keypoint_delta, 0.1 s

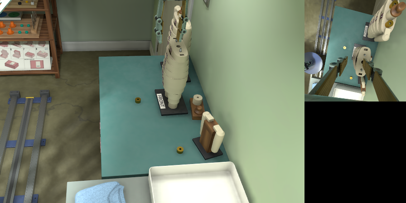R 111 663 1135, 0 100 0, 97 0 23, 64. Base. Camera 1010, 4 66 75, 100 -7 0

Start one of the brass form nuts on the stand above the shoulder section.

R451509499512499491485499505 B500500500
